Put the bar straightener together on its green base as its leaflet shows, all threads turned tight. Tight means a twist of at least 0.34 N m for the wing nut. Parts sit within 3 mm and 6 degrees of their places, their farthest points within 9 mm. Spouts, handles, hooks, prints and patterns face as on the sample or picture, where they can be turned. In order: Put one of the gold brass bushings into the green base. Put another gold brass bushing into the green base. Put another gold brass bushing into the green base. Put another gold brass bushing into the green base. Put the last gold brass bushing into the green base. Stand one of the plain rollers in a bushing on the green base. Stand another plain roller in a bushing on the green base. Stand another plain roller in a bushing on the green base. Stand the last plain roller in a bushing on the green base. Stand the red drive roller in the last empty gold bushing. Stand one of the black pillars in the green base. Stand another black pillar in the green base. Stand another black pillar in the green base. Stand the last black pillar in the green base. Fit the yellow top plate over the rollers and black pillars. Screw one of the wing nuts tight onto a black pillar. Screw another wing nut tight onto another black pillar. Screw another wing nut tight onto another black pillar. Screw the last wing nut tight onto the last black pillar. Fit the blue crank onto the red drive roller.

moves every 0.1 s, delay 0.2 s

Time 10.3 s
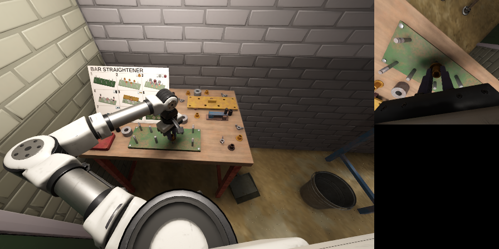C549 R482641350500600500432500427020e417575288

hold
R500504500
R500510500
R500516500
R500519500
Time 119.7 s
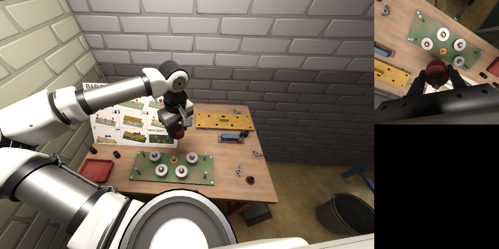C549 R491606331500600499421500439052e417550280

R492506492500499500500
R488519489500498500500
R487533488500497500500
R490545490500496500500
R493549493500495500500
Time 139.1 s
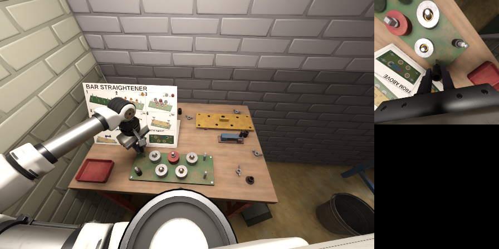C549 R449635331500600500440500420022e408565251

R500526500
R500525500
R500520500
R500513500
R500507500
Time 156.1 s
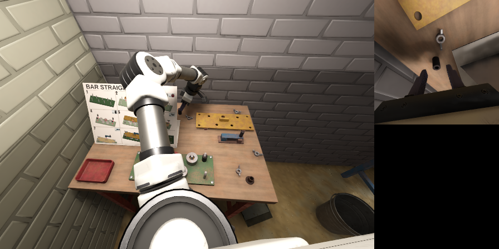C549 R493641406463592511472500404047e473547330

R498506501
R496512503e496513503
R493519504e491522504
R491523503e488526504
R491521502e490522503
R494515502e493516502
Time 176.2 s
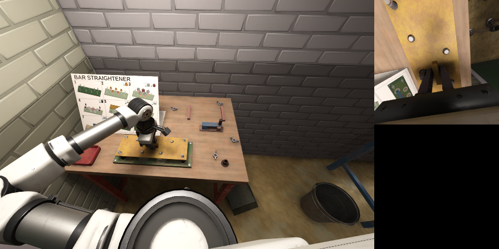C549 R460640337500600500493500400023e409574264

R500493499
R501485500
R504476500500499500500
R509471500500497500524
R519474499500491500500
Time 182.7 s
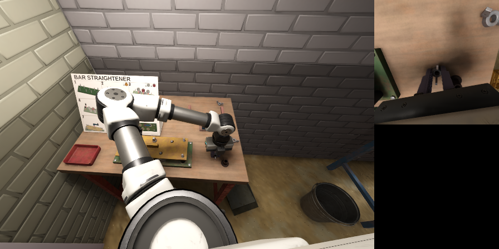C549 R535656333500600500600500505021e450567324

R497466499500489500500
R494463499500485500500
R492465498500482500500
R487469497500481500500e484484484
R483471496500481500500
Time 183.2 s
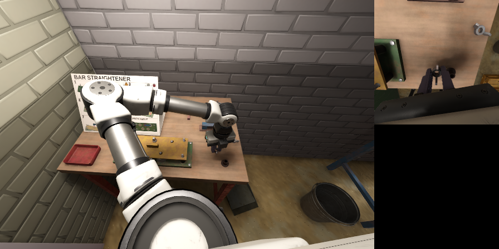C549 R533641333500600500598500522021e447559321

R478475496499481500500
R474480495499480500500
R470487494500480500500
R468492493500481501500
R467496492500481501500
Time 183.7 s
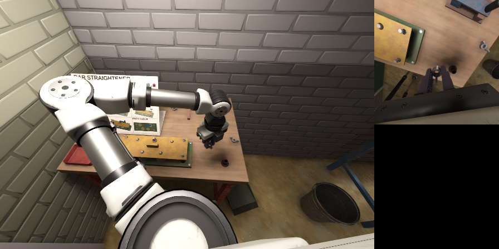C549 R522627331501600500584499554021e438551310

R466499492500481500500
R466502493500481500500
R466505493499481500500
R469509493499482500500e482504470
R472513494500485500500
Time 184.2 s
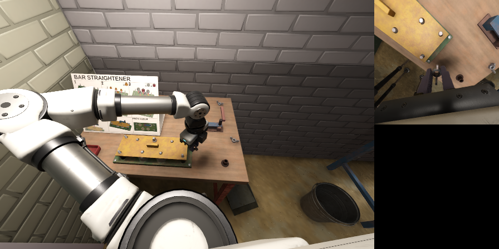C549 R505626327501600500562499579021e425547294

R481515496500490501500
R489514497500495501500
R496509499
hold
hold
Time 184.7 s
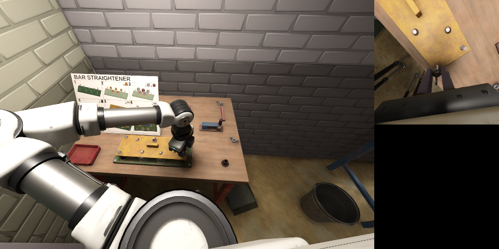C549 R495633325500600500545500589021e419549283

hold
R500503500
R500506501
R500507501
R500507500
R500507500
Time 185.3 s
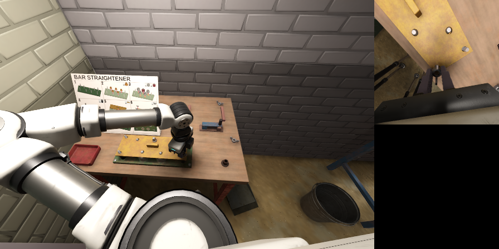C549 R495635325500600500545500589021e419550283

R500508500
R500508500
R500506500
hold
hold
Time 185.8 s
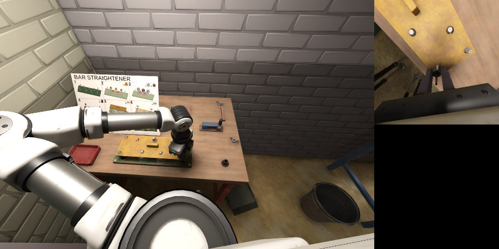C549 R495638325500600500545500589021e419552285

R501504500500522500500
R501504500500545500500
R501504500500558500500
R501504500500559500500
R501504499500559500500
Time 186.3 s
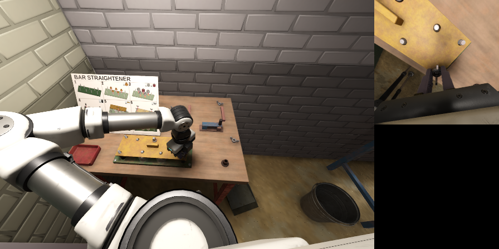C549 R495638325500600500576500565021e419552285

R501504499500558500500
R500504499500558500500
R500504499500559500500e496510499
R500504499500559500500e496510499
R500504499500559500500e497507499
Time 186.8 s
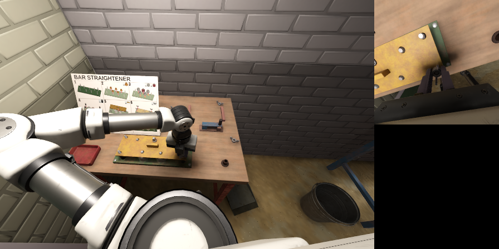C549 R495638325500600500595500470021e418554285

R500504499500559500500
R499504499500559500500
R499504499500558500500
R499504499500558500500
R499504500500559500500
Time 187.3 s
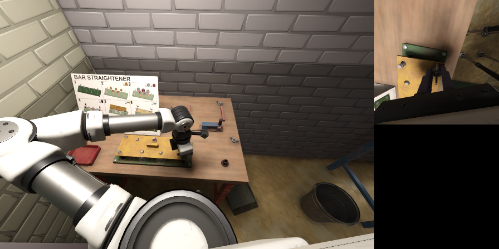C549 R495639325500600500524500403021e418556285

R499504500500559500500
R498504500500558500500
R498504500500558500500
R498504500500559500500
R499504501500559500500
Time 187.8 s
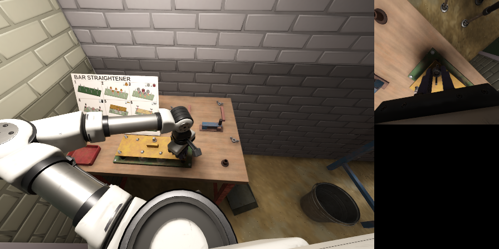C549 R495639325500600500423500436021e417557285

R499504501500559500500
R499504501500558500500
R499504501500558500500e497507499
R499504501500558500500
R499504501500559500500
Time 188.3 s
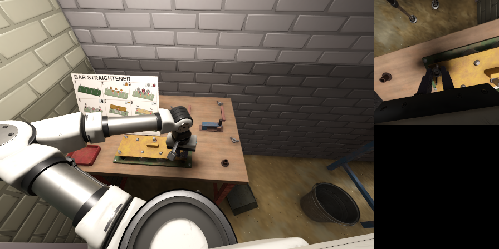C549 R495639325500600500403500522021e417558285

R500504501500555500539
R500502501500536500500
R501499501500515500500
hold
hold
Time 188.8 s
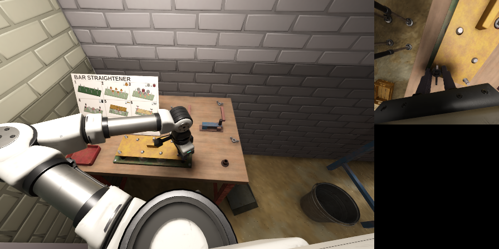C549 R495639325500600500450500587033e417559284

hold
hold
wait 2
R500500500500478500500
R500500500500456500500
R500500500500444500500
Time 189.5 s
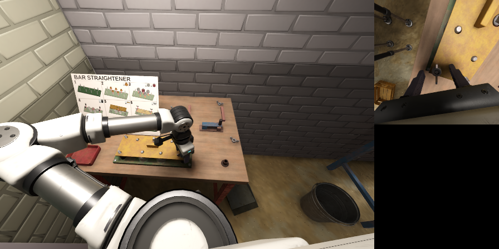C549 R495639325500600500442500582060e417559284

R500500500500443500500
R500500500500443500500
R500501500500443500500
R500501500500443500500
R500500500500443500500e500500500
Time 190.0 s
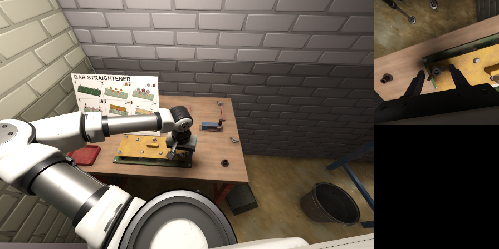C549 R495638325500600500400500506060e417557284

R500500500500443500500
R500500500500443500500
R500500500500443500500
R500500500500443500500
R500501500500443499500
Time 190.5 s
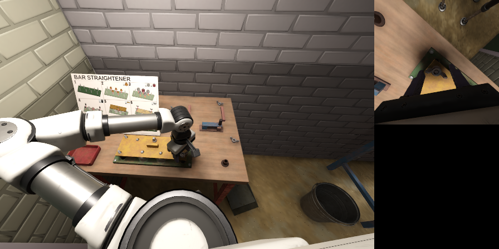C549 R495639325500600500441500419060e418556285

R500501500500443499500
R500500500500443500500
R500500500500443500500
R500500500500443500500
R500500500500443500500
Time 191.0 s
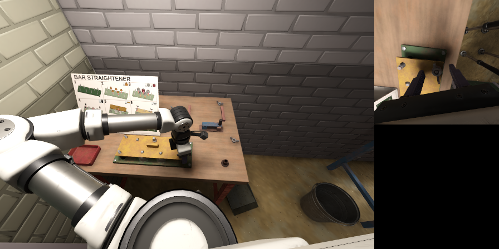C549 R495639325500600500537500407060e418554285

R500500500500444500500
R500500500500444500500
R500500500500443500500
R500500500500443500500
R500500500500443500500
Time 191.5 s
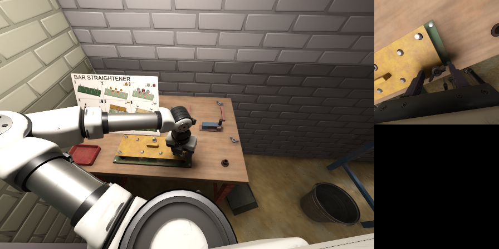C549 R495639325500600500598500480060e419552285

R500500500500443500500e501498500
R500500500499443500500
R500500500499443500500
R500500500500443500500
R500501500500443500500
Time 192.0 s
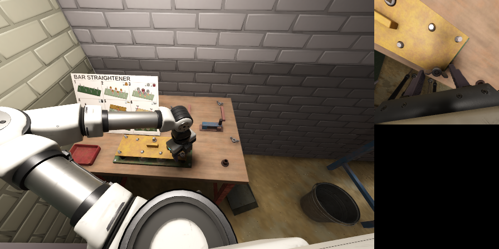C549 R495638325500600500569500572060e420549285

R500500500500443500500
R500500500500447500500
R500500500500465500500
hold
hold
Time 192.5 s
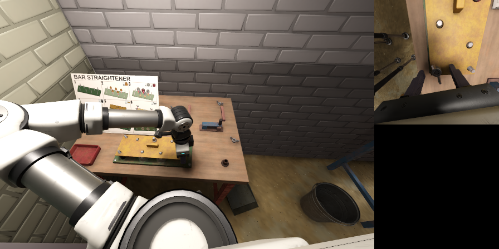C549 R495639325500600500481500598060e421546285

R500500500500500500460
R500500500500500500460
R500500500500500500460
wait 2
R500500500500500500460
R500500500500500500470
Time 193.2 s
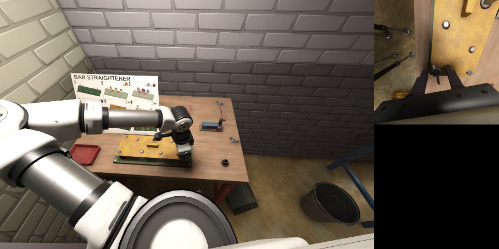C549 R495639325500600500475500597038e421545285

hold
hold
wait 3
R500500500500522500500
R500500500500545500500
R500500500500556500500
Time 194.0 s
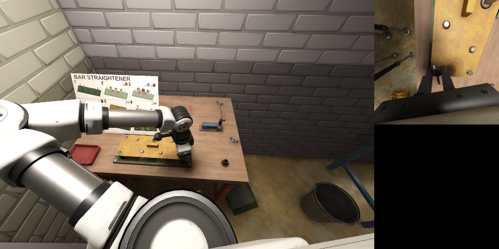C549 R495639325500600500475500597022e421545285

R500500500500557500500
R500500500501557500500
R500500500501557500500e496509499
R500500500500557500500
R500500500500557500500
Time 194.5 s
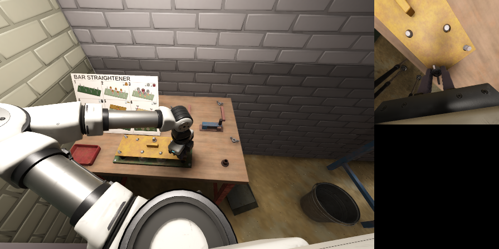C549 R495639325500600500560500580022e420548285

R500500500500557500500
R500500500500557500500
R500500500500557499500
R500500500500557499500
R499500500500557500500
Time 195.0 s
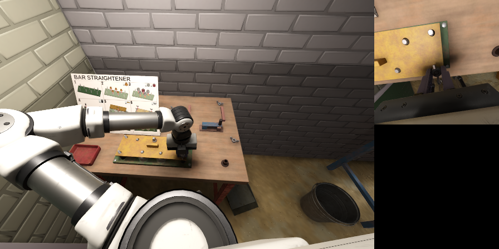C549 R495639325500600500600500493022e419551285

R499500500500557499500
R499500500500557499500
R499500500500557500500
R499500500500557500500
R499500500500557500500
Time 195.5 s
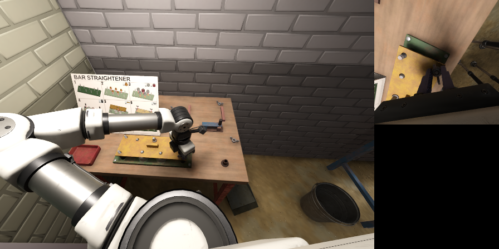C549 R495639325500600500547500412022e418554285

R499500500500557500500
R499500500500557500500
R499500500500557500500
R499500500500557500500e498507499
R499500501500557500500
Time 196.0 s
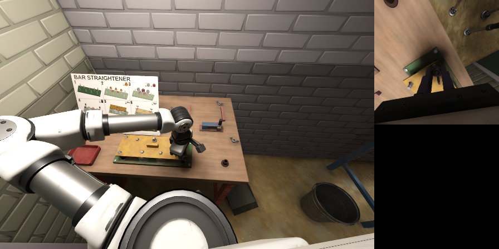C549 R495639325500600500451500413022e418555285

R499500501500557500500
R499500501500557500500
R499500501500557500500
R500500501500557500500
R500500501500557500500
